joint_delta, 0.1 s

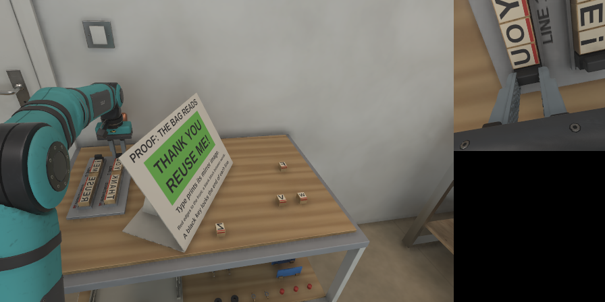R joints -4 25 83 0 73 -1, 884 63 56, -1 0 -100, -9 100 0, 23. Camera 47 -225 631, 82 -11 -56, -9 -99 5

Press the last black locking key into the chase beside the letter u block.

R499498500500504501491
